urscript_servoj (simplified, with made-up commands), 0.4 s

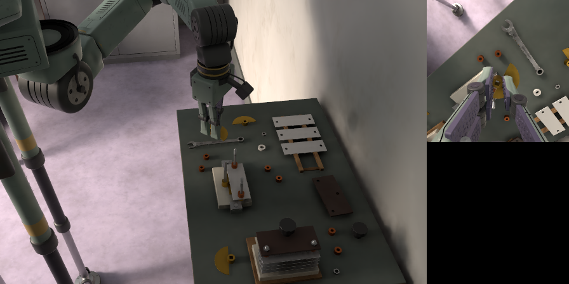R joints -45 101 70 133 68 97 -39, 519 -131 892, 0 1 -100, 80 60 0, 13. Torso joints 584. Base. Camera 260 -808 1528, 26 68 -69, 93 -36 -1
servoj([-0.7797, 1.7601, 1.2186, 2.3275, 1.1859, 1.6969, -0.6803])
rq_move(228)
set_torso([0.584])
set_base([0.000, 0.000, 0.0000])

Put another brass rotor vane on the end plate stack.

servoj([-0.5209, 1.7616, 1.2226, 2.2191, 1.2011, 1.7182, -0.4188])
rq_move(236)
set_base([0.000, 0.000, 0.0001])
